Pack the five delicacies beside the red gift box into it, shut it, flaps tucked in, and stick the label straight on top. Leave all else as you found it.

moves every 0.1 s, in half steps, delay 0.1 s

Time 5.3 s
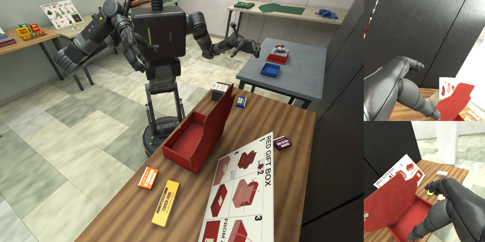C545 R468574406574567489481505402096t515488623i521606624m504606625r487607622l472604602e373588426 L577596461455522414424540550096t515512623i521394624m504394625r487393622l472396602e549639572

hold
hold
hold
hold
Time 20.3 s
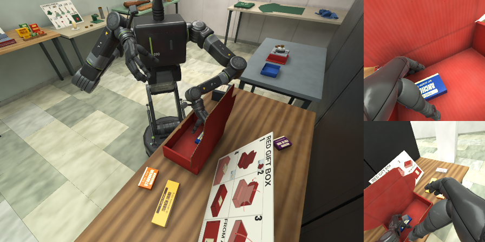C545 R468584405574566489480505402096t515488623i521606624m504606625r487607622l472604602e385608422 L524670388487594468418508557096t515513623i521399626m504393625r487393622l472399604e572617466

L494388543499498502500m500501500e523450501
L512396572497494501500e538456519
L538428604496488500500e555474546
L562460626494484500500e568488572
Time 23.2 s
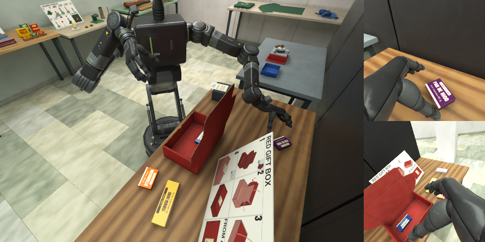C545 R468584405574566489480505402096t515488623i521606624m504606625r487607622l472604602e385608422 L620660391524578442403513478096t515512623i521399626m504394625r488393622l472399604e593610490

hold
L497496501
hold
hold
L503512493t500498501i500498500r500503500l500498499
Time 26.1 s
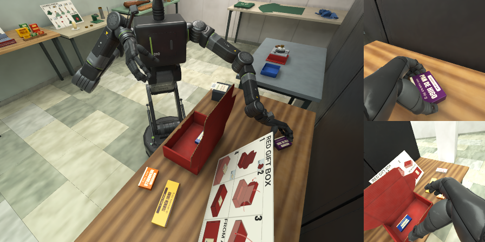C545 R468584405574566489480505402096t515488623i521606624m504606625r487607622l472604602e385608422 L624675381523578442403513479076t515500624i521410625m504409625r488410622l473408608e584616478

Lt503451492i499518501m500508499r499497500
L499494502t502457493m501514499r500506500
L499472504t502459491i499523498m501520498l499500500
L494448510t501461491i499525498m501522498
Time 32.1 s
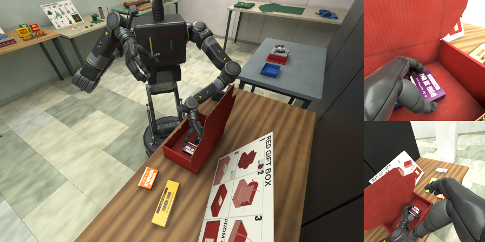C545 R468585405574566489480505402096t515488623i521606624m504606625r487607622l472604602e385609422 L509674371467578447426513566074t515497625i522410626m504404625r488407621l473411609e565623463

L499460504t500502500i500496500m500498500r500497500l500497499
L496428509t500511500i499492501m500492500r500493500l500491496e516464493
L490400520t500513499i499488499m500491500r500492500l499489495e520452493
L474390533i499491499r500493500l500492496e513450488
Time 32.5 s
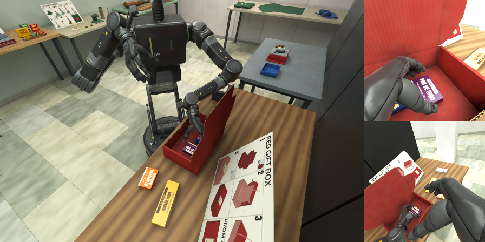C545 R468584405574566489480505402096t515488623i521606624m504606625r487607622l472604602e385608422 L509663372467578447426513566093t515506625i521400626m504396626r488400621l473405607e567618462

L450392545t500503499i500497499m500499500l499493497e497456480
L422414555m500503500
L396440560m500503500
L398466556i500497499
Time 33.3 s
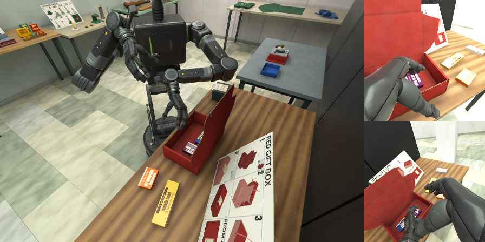C545 R468584405574566489480505402096t515488623i521606624m504606625r487607622l472604602e385608422 L484644387467578447426513566096t515509624i521400626m504397625r488396621l472399604e556613453

hold
L501498503
R501496503 L499496502e499508504
R500486504e511498500 L497484501e486560525
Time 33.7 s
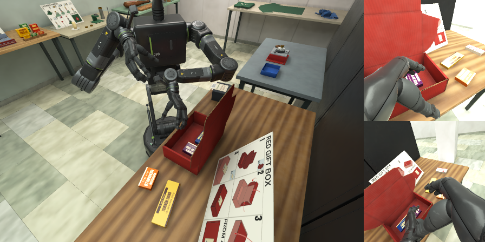C545 R468584405574566489480505402096t515488623i521606624m504606625r487607622l472604602e385608422 L484644387467578447426513566096t515509624i521400626m504397625r488396621l472399604e556613453

R500468504e520490504 L497466501498502499500e461606553
R502452505e526480504 L501452503e433622575
R502448505e525472508 L505448504e410604585
R503458503e525482508 L506460502e395588585
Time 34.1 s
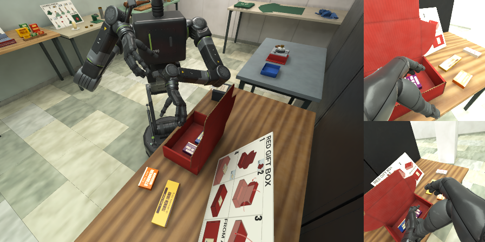C545 R468578405574566489480505402096t515488623i521606624m504606625r487607622l472604602e388606423 L483638387466578448427513567096t515509624i521400626m504397625r488396621l472399604e550628461

R500476500e524498505 L504480501500498500500e384582581
R501492498e518508503 Le408560558
L502502501
hold
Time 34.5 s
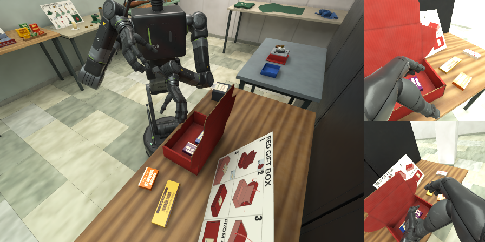C545 R468575405574566489480505402096t515488623i521606624m504606625r487607622l472604602e393605424 L484634387467579448427513567096t515509624i521400626m504397625r488396621l472399604e529643476

hold
L501498503
B500499501
B501495505
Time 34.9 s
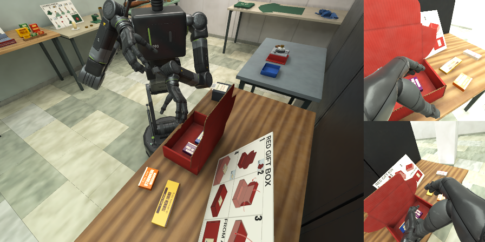C545 R468575405574566489480505402096t515488623i521606624m504606625r487607622l472604602e393605424 L484634387467578448426513566096t515509624i521400626m504397625r488396621l472399604e529643476

B503488511
B506480519
B508472526
B510465533
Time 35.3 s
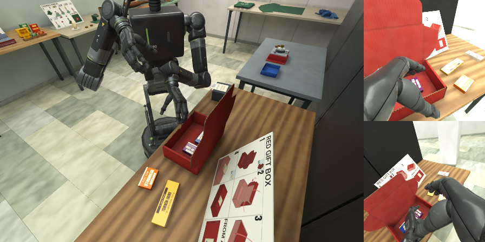C545 R468574402574567492485505401096t515488623i521606624m504606625r487607622l472604602e391605417 L484634385469578446423513563096t515509624i521400626m504397625r488396621l472399604e525643475

B511458539
B514453546
B516447551
B517443555
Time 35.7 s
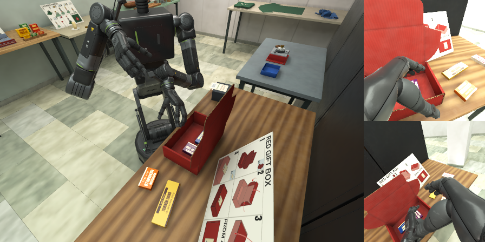C545 R464574393575566501497505400096t515488623i521606624m504606625r487607622l472604602e387605398 L483634378476578443416513553096t515509624i521400626m504397625r488396621l472399604e513643473

B518439559
B519437561
B521434564
B521433564
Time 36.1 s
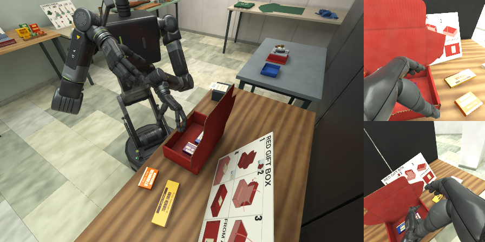C545 R463574381573566514514505401096t515488623i521606624m504606625r487607622l472604602e386605372 L484634369486578439408513538096t515509624i521400626m504397625r488396621l472399604e497643467

B521433564
B520435563
B519437561
B518440558
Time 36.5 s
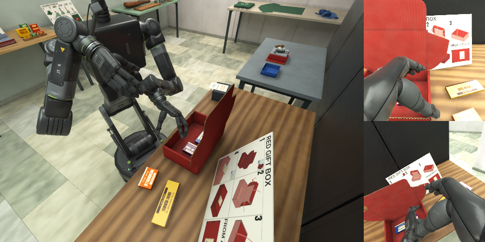C545 R463574368570566526530505405096t515488623i521606624m504606625r487607622l472604602e388605351 L486634360496578438403513523096t515509624i521400626m504397625r488396621l472399604e485643461

B517443554
B516447551
B514453545
B512459540
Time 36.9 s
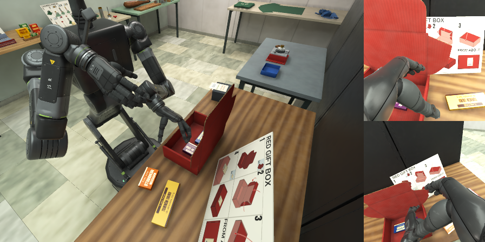C545 R466575356565566537545505411096t515488623i521606624m504606625r487607622l472604602e396605324 L490634351507579438401513506096t515509624i521400626m504397625r488396621l472399604e470643450

B510465533
B507473526
B505481519
B503488512
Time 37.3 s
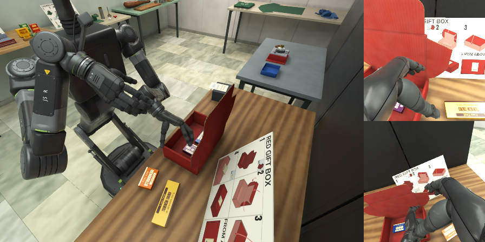C545 R468575350562566542552505415096t515488623i521606624m504606625r487607622l472604602e400605314 L492634348511578439401513499096t515509624i521400626m504397625r488396621l472399604e466643445

hold
hold
hold
hold
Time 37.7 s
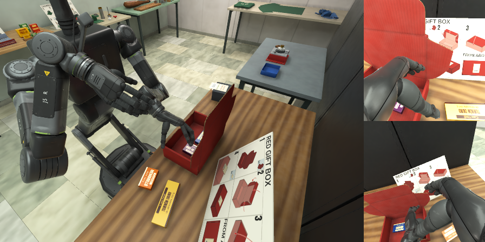C545 R468574350561566543553505415096t515488623i521606624m504606625r487607622l472604602e402605312 L493634348512578439401513497096t515509624i521400626m504397625r488396621l472399604e464643444

hold
Rt500501500i500499500m500499500r500499500l500499500 L514498520498502501500e517500523
Rt500503501r500497500l500498501 L532498547499504503500e533500553
Rt500512503i500494502m500496500 L560496583497508503500e544502587
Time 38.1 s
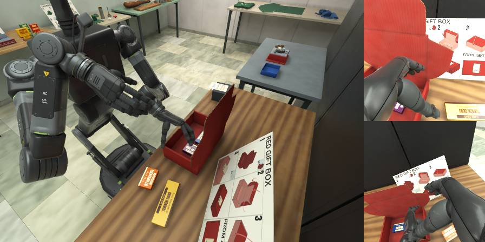C545 R468575349562566543553505415096t515489623i521605624m504606625r487606622l472603603e401605312 L494634349511578439401513498096t515509624i521400626m504397625r488396621l472399604e465643444

R500500504t500501501i500499501m500498500l500498501 L576496604496512506500e544502610
R495516489498506501500l500499501e468498482 L587498618494514507500e540498627
R488536468496514500500e428492463 L589496622495514509500e535490634
R480562441494524501500e384486450 L589496622494514507500e529480634
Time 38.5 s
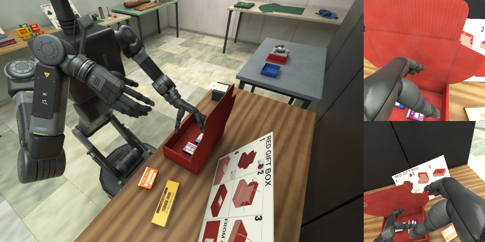C545 R468576348562567541551505414096t515492624i521602626m504604625r488604622l472602604e400605311 L508634368504577436401509505096t515509624i521400626m504397625r488396621l472399604e473644463

R473582422492530502500l500501500e373500459 L587494618496512506500e523470632
R469596409493534503500e377520477 L588496620496514506500
R470602406490536502500e391534493 L590496619495514509500
R471604408490538502500e400534502 L593498620493516510500
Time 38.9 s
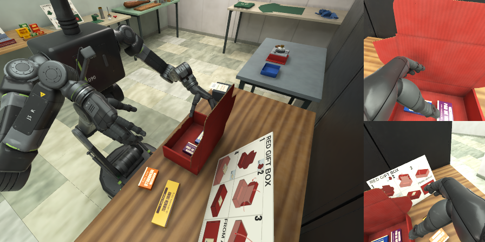C545 R463595331568569523531500405096t515491624i521601626m504604625r488604622l472601604e373607303 L526634393493575434401504515096t515509624i521400626m504397625r488396621l472399604e478636494

R473604407490538502500 L594498618492518512500
R472602405490538502500e423534515 L596496619492522512500
R471604403490538502500e434536519 L599496615491526515500
R473604402490538502500e447532518 L600494608490530516500e526460514
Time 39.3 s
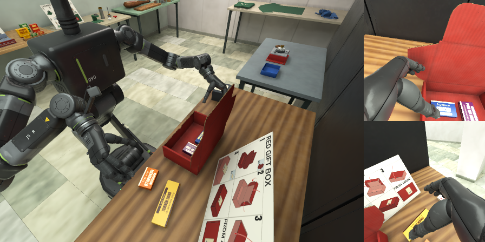C545 R459612315570571504510495401096t515491624i521601626m504604625r488604622l472601604e360611304 L541634413480571433404498526096t515509624i521400626m504397625r488396621l472399604e480628507

R473604402490538502500e457524517 L595492597486532517500
R474604404490538502500e470524516 L573494572488530517500
R474604404490538502500 L552496551491524513500
R473604402490538502500 L527498525496514506500
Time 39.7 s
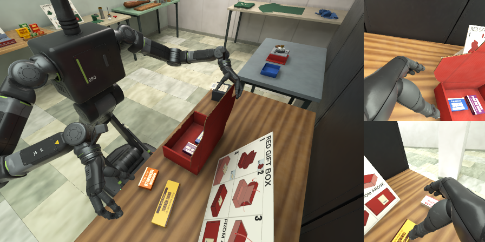C545 R454631296568572483486489402096t515491624i521601626m504604625r488604622l472601604e351616308 L557632430460563433411491545096t515509624i521400626m504397625r488396621l472399604e485621507

R474604404490538502500 L509498511499506503500
R473600407490536502500
R476594414492534502500e519532518
R482572431495528502500
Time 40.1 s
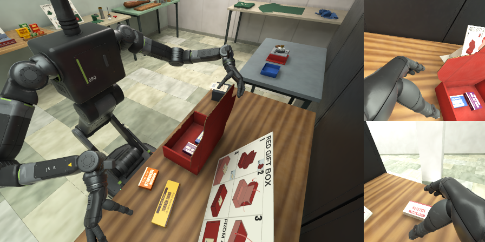C545 R449651277560571463464483408096t515491624i521601626m504604625r488604622l472601604e351623312 L559632432456561434413489549096t515509624i521400626m504397625r488396621l472399604e489619503

R487550453496520502500
R494526477
R496510491
hold
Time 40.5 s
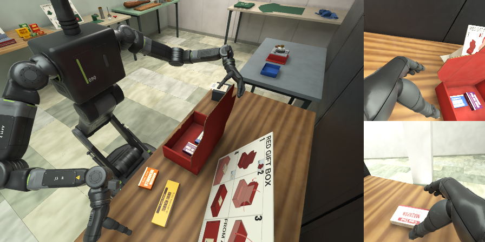C545 R447660268555571455455480413096t515491624i521601626m504604625r488604622l472601604e354627314 L559632432456561434413489549096t515509624i521400626m504397625r488396621l472399604e489619503

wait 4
R498496501
hold
hold
hold
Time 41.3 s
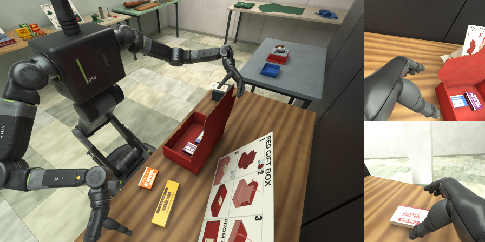C545 R447660268555571455455480413096t515491624i521601626m504604625r488604622l472601604e354627314 L559632432456561434413489549096t515509624i521400626m504397625r488396621l472399604e489619503

R507514492500498500500t500504501i500500499m500497500r500497500l500497501
R518530483500494500500t500506501i500494500m500492500r500492500l500495502
R527542477500490500500i500492499m500490500r500495500l500495502
R528542474499490498500t500504500i500494499m500495500r500495500
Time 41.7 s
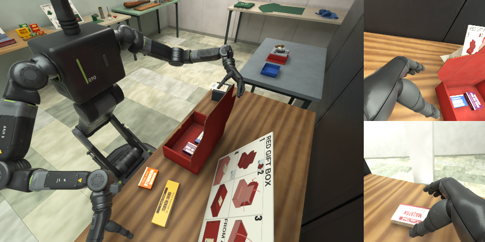C545 R449663266556571457457480412087t515495625i521597627m504598625r488598622l473594607e355628314 L559632432456561434413489548096t515509624i521400626m504397625r488396621l472399604e489619503

R529542476t500503499i500499499m500496500r500496500
R528540479499496498500t500503499i501500500
R527536481t500499500i500499500m500499500l499503499
R521528484t500505501i500497500m500498500e528506505
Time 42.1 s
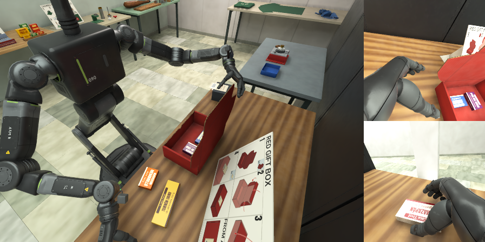C545 R455672262558570459460480410079t515499624i521593625m504593625r488594622l473592608e360630316 L559632432456561434413489548096t515509624i521400626m504397625r488396621l472399604e489619503

R513516490t500502500i499500500m500499500
Ri500501500m499500500
Rm500501500
hold
Rt498499500 L497498499
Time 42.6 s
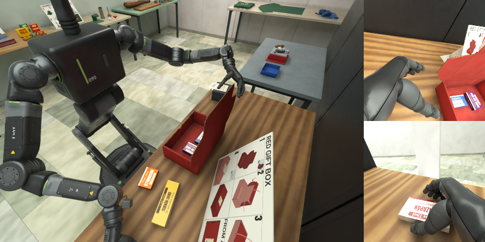C545 R457674260558570459460480410076t517501624i521593625m504593625r488594622l472594607e364631317 L559632432456561434413489549096t515509624i521400626m504397625r488396621l472399604e489619503

hold
Rt498503500i500497500m500497500r500497500l500497501
Rt498509500i500491500m500492500r500492500l500492502
Rt498512500i500488500m500488500r500488500l500489502
Rt499512500i500488500m500488500r500488500l500493501
Rt499502500i500499500m500501500r500495500l500497500
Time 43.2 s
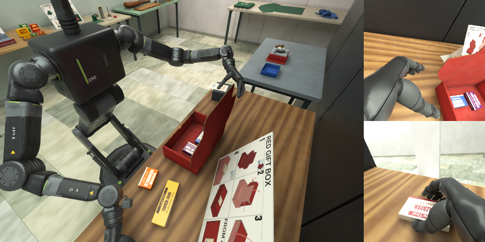C545 R457675260558570459460480410058t515510625i521583625m504583625r488584622l472585610e364631317 L559632432456561434413489549096t515509624i521400626m504397625r488396621l472399604e489619503

Rt501518498i500492499m500497499r500496500l500497500
Rt502534492i499485497m500492498
R500500500500500500500t503541487i499480496m500488497
R500496500t502536489r500493499l500498500
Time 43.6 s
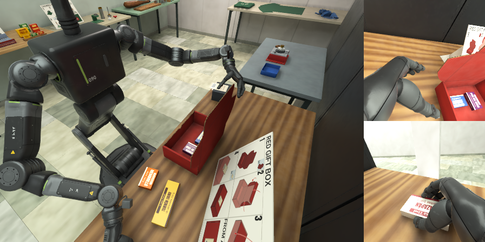C545 R457675260558570459460480410049t516517624i521579625m503584625r488582622l473582609e364631317 L559632432456561434413489549096t515509624i521400626m504397625r488396621l472399604e489619503

R499472503500498500500t501536489i500477495m501483497
R502446510500494500500t500531491i500478496m501483497r500494499l500498500
R514426535500482500500t499527493i500483497m501485498
R527426569500466500500t498522495i500487498m501489498r500496500e469472481
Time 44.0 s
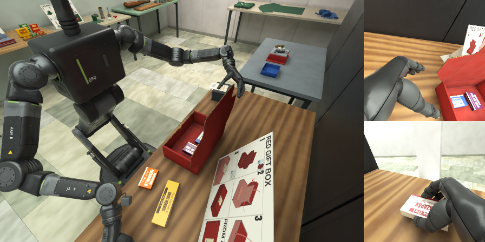C545 R458669261559570460463480410049t517516624i521578625m503582625r488580621l473580609e363630316 L559632432456561434413489549096t515509624i521400626m504397625r488396621l472399604e489619503

R540438603500450500500t497517497i500490499m501491499r500497500e468472482
R547456617500442500500t497513498i500492499m501493499r500498500e471476485
R553466625500438500500t497512498i500494499e482482489
R554468627501438497500t498512498i500495499e491484489
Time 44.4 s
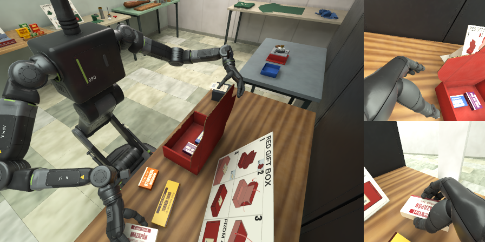C545 R466659281568571480492480402050t515514624i521577625m504582626r488580622l473580609e357625312 L559632432456561434413489549096t515509624i521400626m504397625r488396621l472399604e489619503

R556468628502440499500t499516498i500494499m500493499e505486491
R558470627500442500500t501521497i500492499m500492499r500497500e518490492
R561472628500446500500t501524496i500491499m500491499e533494496
R560474626500450500500i500490498m501491498e543500498
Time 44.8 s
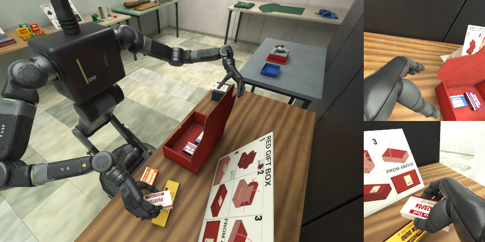C545 R477653305570571506529480406050t515514624i521577625m504582626r487580622l473580609e358623311 L559632432456561434413489549096t515509624i521400626m504397625r488396621l472399604e489619503

R564476629502454499500m501490498l500499500e556504503
R565478627500458500500t499519496i500498500r501496499e567508507
R569478627499462498500t498516497i499503501m501491498e578510513
R568480625499466498500t498513498i499504501e585510518
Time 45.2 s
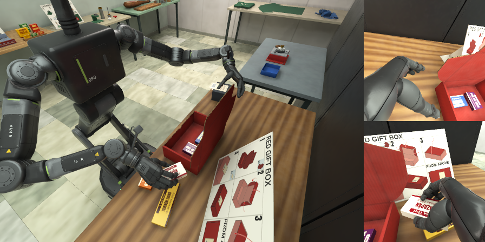C545 R489650330565571526555480419045t516516624i521569624m503583626r487581622l473580609e367624311 L559632432456561434413489549096t515509624i521400626m504397625r488396621l472399604e489619503

R570482624502470499500t497511498i500505501m501492498r501497500e591512526
R571484626500472500500t497509499e595512534
R571484626500474500500m501491498e599510543
R570486624500476500500t498511499i500499500e599504547
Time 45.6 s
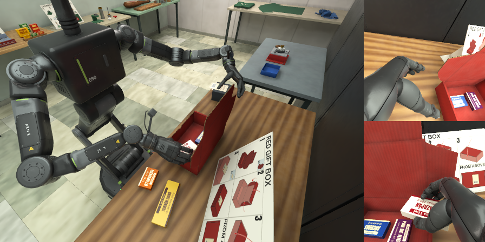C545 R504647358558571540571480432048t515515625i521574625m503583625r488581622l473580609e389626318 L559632432456561434413489549096t515509624i521400626m504397625r488396621l472399604e489619503

R571486621500478500500t499514498i499498500e598500552
R570492620500478500500t499516497i499497499e597496559
R572502610500482500500t499518497i499496499m501490499e590498567
R570514595502486499500e581498571
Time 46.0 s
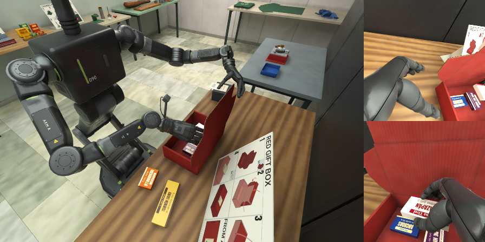C545 R516646378553571547579480442048t515515625i521573625m503583625r488580622l473580609e402626325 L559632432456561434413489548096t515509624i521400626m504397625r488396621l472399604e489619503

R561524571e563502566
R547524549t499516497i500499500r500497499l499499500
R525516521499500498500
R508506507t499514498
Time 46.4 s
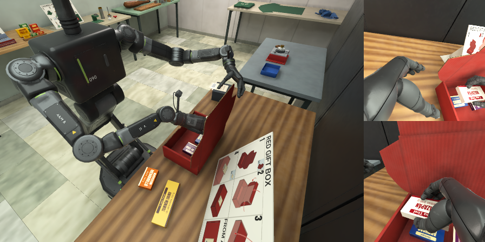C545 R527650391550571550582480446047t515515624i521572625m503583626r488581622l472579609e415626337 L559633432456561434413489548096t515509624i521400626m504397625r488396621l472399604e489619503

hold
Ri500501500r500498500l500499500
Rt499513498
hold
hold
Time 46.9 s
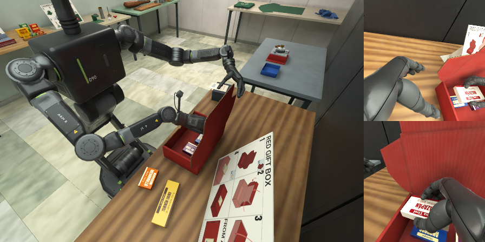C545 R528650391551570550582480446047t515515624i521572625m503582626r488581622l472579609e416627339 L559632432456561434413489549096t515509624i521400626m504397625r488396621l472399604e489619503

hold
R495496498
hold
hold
R497498499
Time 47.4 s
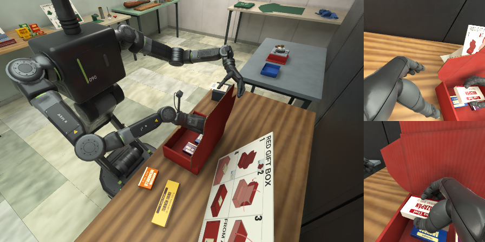C545 R528650391551570550582480446047t515515624i521572625m503582626r488581622l472579609e415627339 L559632432456561434413489549096t515509624i521400626m504397625r488396621l472399604e489619503

hold
R497512499
R498538501500502500500
R498564501
R499578503
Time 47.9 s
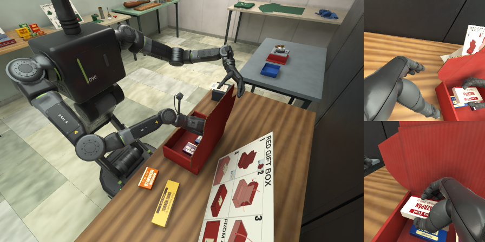C545 R528655391551571549581480445047t515515624i521572625m503582626r488581622l472579609e415628340 L559632432456561434413489549096t515509624i521400626m504397625r488396621l472399604e489619503

R498574501500502500500e493526527
R497560499
R497536499
R497516499
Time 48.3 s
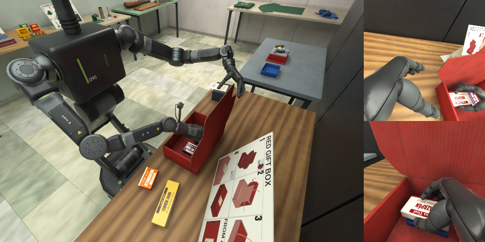C545 R528669391551571549581480445047t515515624i521572625m503582626r488581622l472579609e413634345 L559632432456561434413489549096t515509624i521400626m504397625r488396621l472399604e489619503

hold
Rt499515498i499500501m501490498l501499500
hold
hold
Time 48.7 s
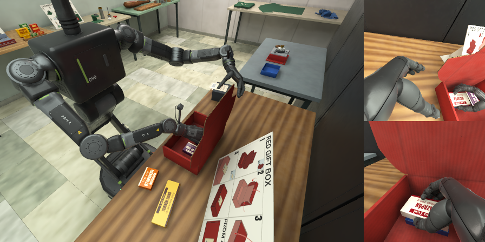C545 R528669391552570549581480445047t515515624i521572625m503582626r488581622l472579609e413635346 L559632432456561434413489549096t515509624i521400626m504397625r488396621l472399604e489619503

Re494516516
R498500501t498513498m501491498e485532533
Rt498512498e480542549
Ri500501500e481540555
